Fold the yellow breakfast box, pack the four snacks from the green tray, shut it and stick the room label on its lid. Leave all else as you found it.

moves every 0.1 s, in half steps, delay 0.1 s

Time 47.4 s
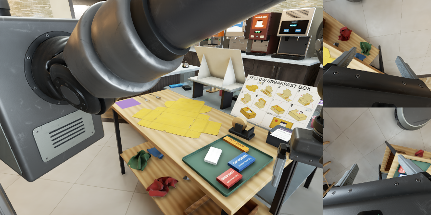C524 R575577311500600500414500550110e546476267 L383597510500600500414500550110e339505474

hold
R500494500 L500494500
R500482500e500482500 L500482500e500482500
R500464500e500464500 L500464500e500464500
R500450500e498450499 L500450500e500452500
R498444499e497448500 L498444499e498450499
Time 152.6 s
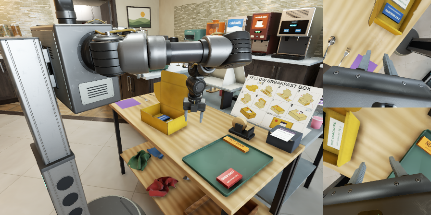C524 R546615455502599517599500487065e560517392 L461579554517597483447494415034e389498566

R591510465500462500500
R593510469500462500500e503496467
R593512469501462499500e502494477
R593512469501464499500
R593512469500464500500
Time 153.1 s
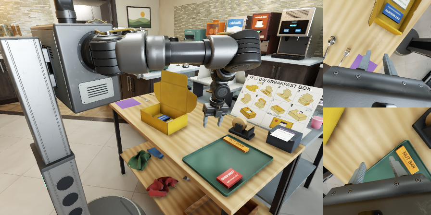C524 R569618447496598517598500520065e561517384 L461579555517597483447494415034e390498566

R594512471499462499500
R596512472500462497500
R594512471501464499500e496520527
R587512470500466500500
R556508479500476500500
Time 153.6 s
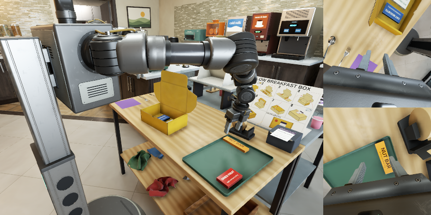C524 R592621440491598515587501549065e560520390 L461580555517597483447494415034e390498566

R522502494
R503500500
hold
hold
hold
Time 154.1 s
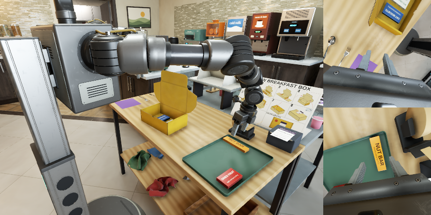C524 R595621439491598515585500553065e560521392 L461579555517597483447494415034e390498566

R502526504499500499496
R502552507499498499500
R499566507500496500500
R502560507501496499496
R502548504
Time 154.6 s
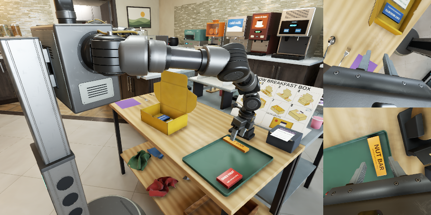C524 R595632440491598514584500555057e558529397 L461580555517597483447494415034e390498566

R501536501500500500496
R500528500
R499526499500500500496
R500516500
hold
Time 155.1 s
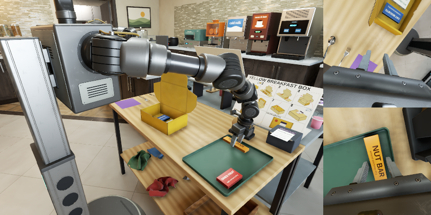C524 R595640440490598514583500555049e557536400 L461579555517597483447494415034e390498566

hold
R500498500500500500496
hold
R500500500500500500496
hold
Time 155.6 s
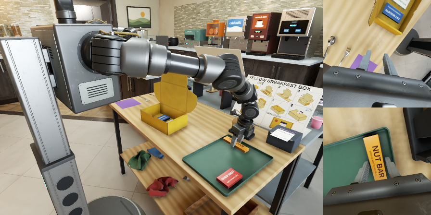C524 R595640441490598514583500555041e557536401 L461579555517597483447494415034e390498566

R500500500500500500496
hold
R500500500500500500496
hold
R500500500500500500496
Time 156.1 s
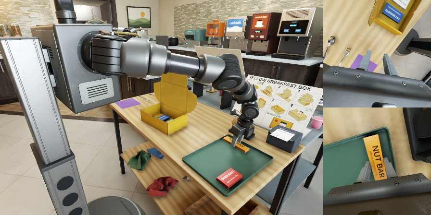C524 R596640441490598515583500555035e556536401 L461579555517597483447494415034e390498566

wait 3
R496460502499502499500
R487424502500504497500
R462418511501512499500
R432442516501522501500
R413460528500528503500
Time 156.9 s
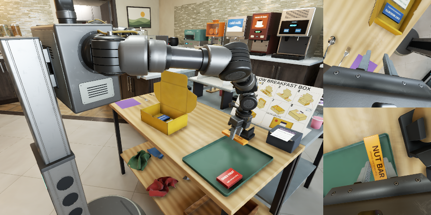C524 R588627442493599515588499548035e560524391 L461579554517597483447494415034e390498566

R406468529499532501500
R400474532500532500500
R399474531500534500500
R400474529501534501500
R399474531501534501500
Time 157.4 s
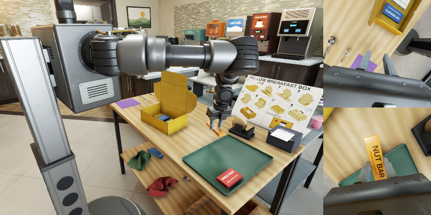C524 R564619450498599517598499521035e561521385 L461579555517597483447494415034e390498566

R400476532501532501500
R402480536499532501500
R405482542499534501500
R412486549500534500500e488498577
R418490557500534500500e484498587
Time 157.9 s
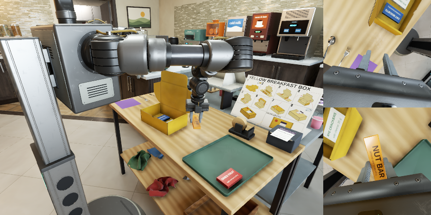C524 R540614460502598517600499492035e559521396 L461579555517597483447494415034e390498566

R421494566500534500500e476498601
R424498574500534500500
R428502578500534500500
R428504581501534501500
R430504582500534500500
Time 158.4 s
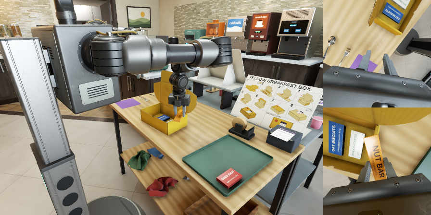C524 R522614478507598516593499463035e550522422 L461579555517597483447494415034e390498566

R431504581500534500500
R430504582500534500500e429506601
R430504582501532499500e420490598
R430502582501532499500e413490594
R431502581501534499500e411500581
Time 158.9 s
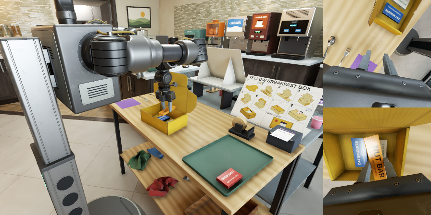C524 R504615499512598513579499438035e532522447 L462579555517597483447494415034e390498566

R434504572501532501500e415512571
R457500548503520500500
R483502517
hold
hold
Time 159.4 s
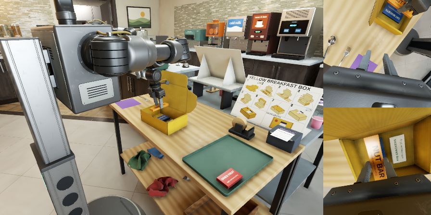C524 R495616509513598512568500427035e520524457 L461579555517597483447494415034e389498566

hold
hold
R500534503
R503568503499500501500
R503584500
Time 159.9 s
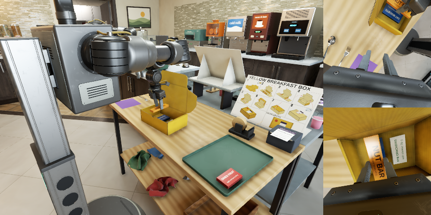C524 R495622509513598512569500427035e519529457 L461579555517597483447494415034e389498566

R504574501
R501558501
R500542500500500500514
R499520499
hold
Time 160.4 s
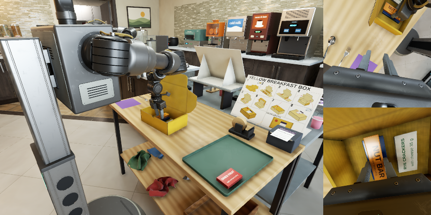C524 R496636509512599511568500427043e516538457 L461579555517597483447494415034e389498566

hold
hold
hold
R500456497
R498414493501498499500
R504396484
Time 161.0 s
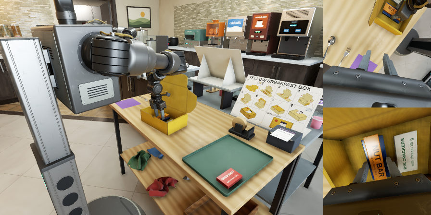C524 R496631509513599512569500427049e519533457 L461580555517597483447494415034e389498566

R512410473500500500507e534430485
R534438455e543432475
R554464438500502500509e560444455
R566488422
R571492416499502501506
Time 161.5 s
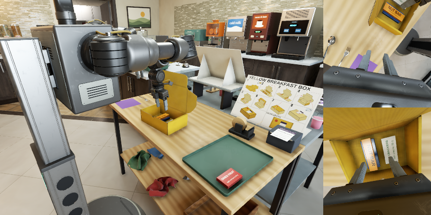C524 R503614499513598513569500427062e532519448 L461579555517597483447494415034e389498566

R574500410
R574498413500502500506
R571498416500502500500
R571498416499502499507e554488414
R571500413499504499500e547488407
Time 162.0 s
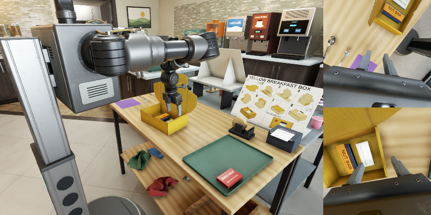C524 R521613478513598512567500426080e549517426 L461579555517597483447494415034e390498566

R570500412500504500505e547490401
R567502409
R564500409
R556506404497502500500
R550506404
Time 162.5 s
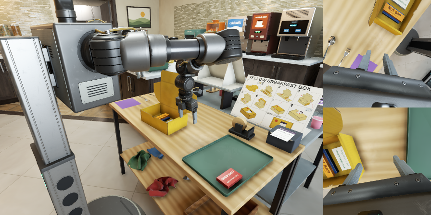C524 R538614455513598512566500425086e559516400 L461580555517597483447494415034e390498566

R546508400500502500500
R544510396500502500500
R540510394500502500500e503502381
R538512396500502500500e496500383
R540510397
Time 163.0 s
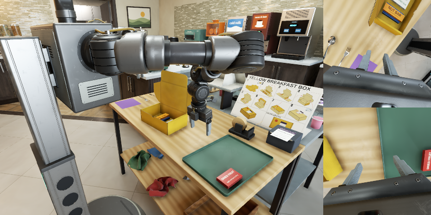C524 R549616430513598511565500424086e560517370 L462579554517597483447494415034e390498566

R540510397500502500500
R540512394500504500500
R541512393
R541510396
R541510396500502500500
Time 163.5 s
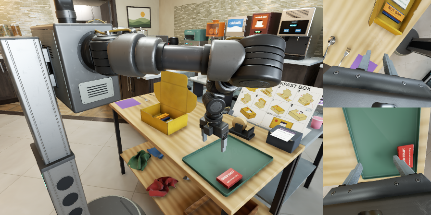C524 R559619404514598511563500423086e552519340 L461579555517597483447494415034e390498566

R539510399
R536508404499502499500
R522506436499502499500
R509502473
hold
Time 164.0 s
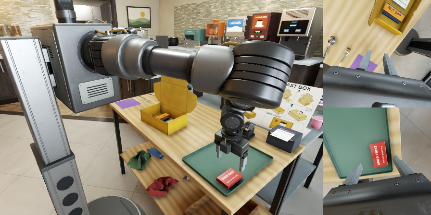C524 R567621382514598511562500422086e543520324 L461579554517597483447494415034e390498566

hold
hold
R500500500
R500504500500500500496
R501526501500502500500
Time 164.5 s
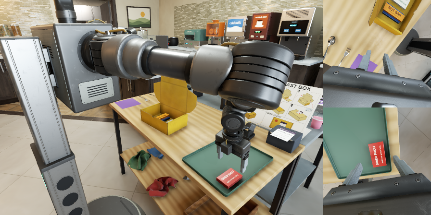C524 R567621382514598511562500422086e543520325 L461579555517597483447494415034e390498566

R504552504500504500496
R504564504500504500500
R504560504501504501496
R501548501
R500536500500502500496
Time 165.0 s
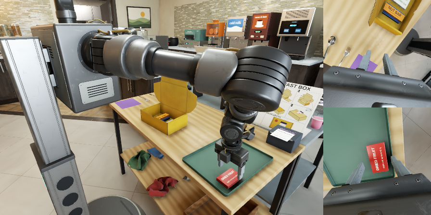C524 R568634383513599510560500420074e547524331 L462579555517597483447494415034e390498566

R499528499
R499524501500500500496
R500516500
hold
hold
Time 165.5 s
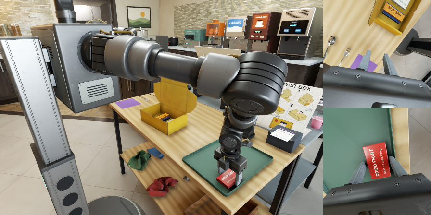C524 R568640383513599510559500420066e548527334 L461579555517597483447494415034e390498566

R499500499501500499496
hold
R500500500500500500496
hold
R500498503500500500496
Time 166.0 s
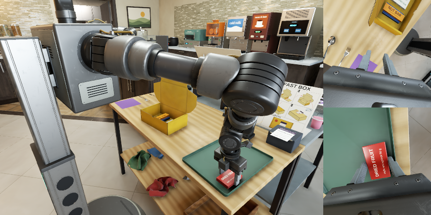C524 R568640383514598511559500420058e548527333 L461579555517597483447494415034e390498566

hold
R500500500500500500496
hold
hold
hold
R497460503
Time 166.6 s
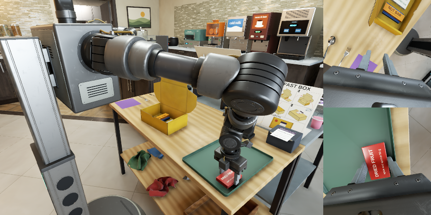C524 R568640383514599510559500420055e548527334 L461579555517597483447494415034e390498566

R495424511
R487420534
R475444559499498499500
R465466583
R464476596500496500500
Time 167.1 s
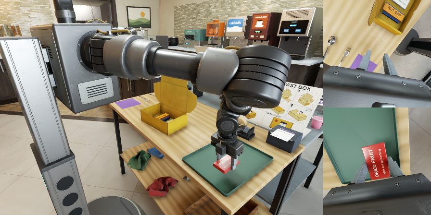C524 R564625394515598510560500420055e550523335 L461579554517597483447494415034e390498566

R463480600
R461480599500496500500
R458480596e535492605
R460480597500496500500
R461480599
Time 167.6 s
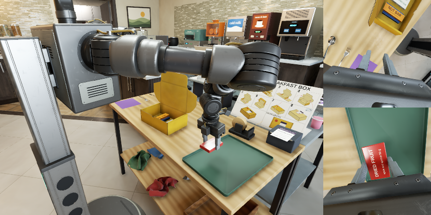C524 R554620418514598511562500422055e559522359 L461579554517597483447494415034e390498566

R460480600499496501500
R461480596
R460480597500496500500
R459482596
R457482597e491488611
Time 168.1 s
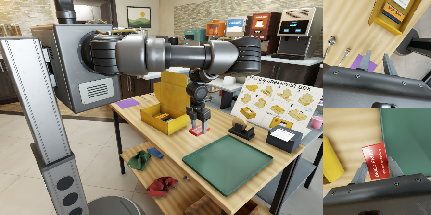C524 R544616443514598511564499424055e560521387 L461579555517597483447494415034e390498566

R454486595500498500500e484488609
R451490592500496500500e476494607
R446494589e474500600
R439498588501496501500e464500601
R438500585e461502596
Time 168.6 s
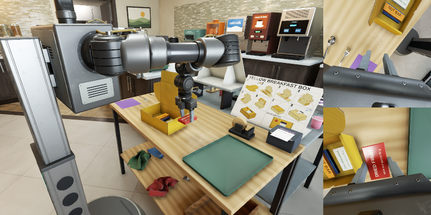C524 R531614466513599511566500425055e554519414 L461580555517597483447494415034e390498566

R436502582501496499500
R434506581
R433506582500496500500
R433504582
R435504577500496500500
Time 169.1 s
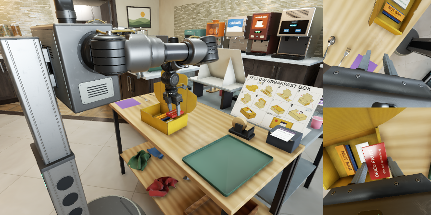C524 R515615487513599511568500427055e541522437 L461579555517597483447494415034e390498566

R459502549
R484500520
hold
hold
hold
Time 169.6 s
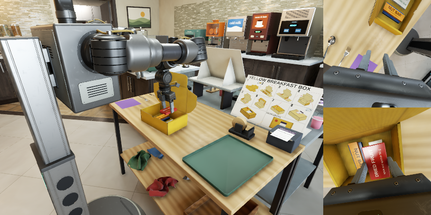C524 R510615493513599512569500428055e536523443 L462579554517597483447494415034e390498566

hold
R501536501
R503572503
R504592501501502499500
R506582503503502500500
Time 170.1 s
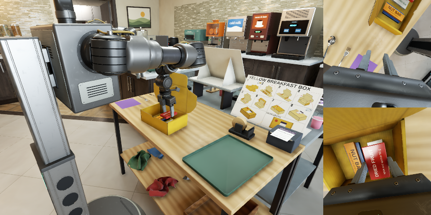C524 R510626494513599511569499427055e535531443 L461579555517597483447494415034e389498566

R501564501
R500544500500500500514
R499522499e494510503
Re499498501
hold
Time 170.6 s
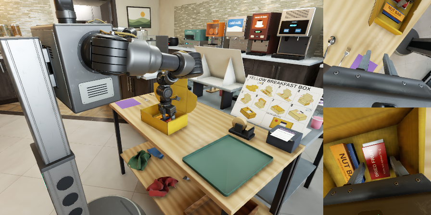C524 R510636494513598512568500427069e533537444 L461579555517597483447494415034e390498566

R500500500
hold
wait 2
R498458496
R498416493
R501392490503498500500
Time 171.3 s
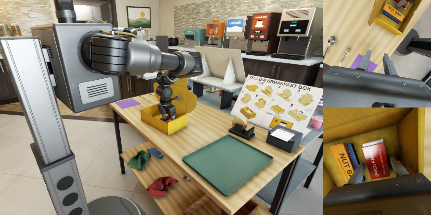C524 R510632494513598512568500427069e535532443 L461580555517597483447494415034e390498566

R504400484501494501494
R515412478500484500500
R525428471500476500488
R532440467500468500500e540446450 Le500502500
R536446462500464500493e540450444
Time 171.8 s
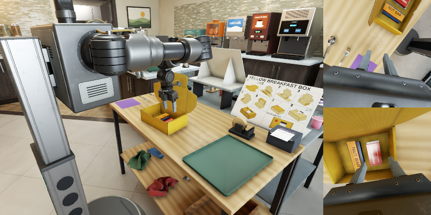C524 R513610488511598515577501436057e543517435 L461579555517597483447494415034e390498566

R536450460500462500500e541452434
R536450460501462501494e538460431
R536450460501462501500
R536448462501464501493
R536452462500464500500
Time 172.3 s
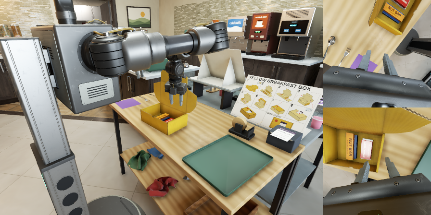C524 R522597479505598519594502465038e552507418 L461579555517597483447494415034e390498566

R535454469500464500500
R532458478500462500500
R531462488501462501500
R530466498501462501500
R527468506501464499497
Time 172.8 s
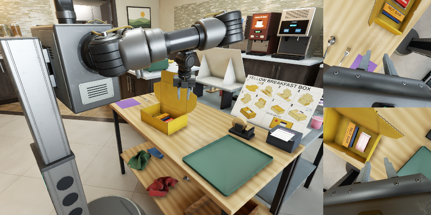C524 R531586473499598520600502497037e556501405 L461579555517597483447494415034e389498566

R527472512501462499500
R526472516501462499500
R526474516501462501500
R523476516501464501500 L506498497501502499500
R525480521501464501500 L535492481506508497500
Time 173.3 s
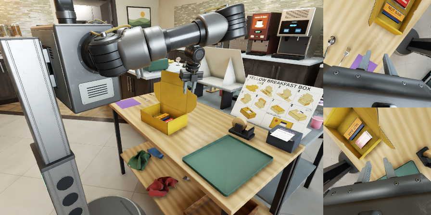C524 R537579476492598520596502529034e555497404 L461579555517597483447494415034e390498566

R523486525503462500500 L567486464507514496500
R522494532501462501500e487488534 L590486458507518496500
R522502538501462501500e484492543 L595490464506522497500
R519506543503462503500e481494549 L594498479500526500500
R517508541503466503500e483504547 L586506496494528503500
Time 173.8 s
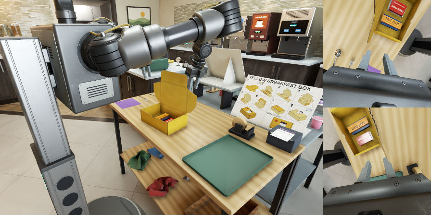C524 R543577484485597518581502558034e552495412 L480577547517597485435500424034e410496560

R511504527501478501500e487502534 L558506503496520502500
hold
L500500500
R496496499
hold
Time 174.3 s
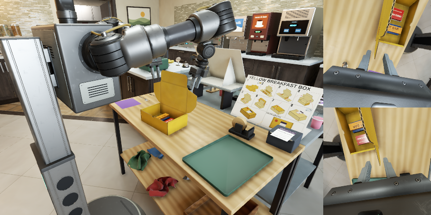C524 R545578488481597516573503569034e550495417 L489578547514597481427497432034e418496556

hold
hold
R503502500 L503502503
R500502500
L500500500
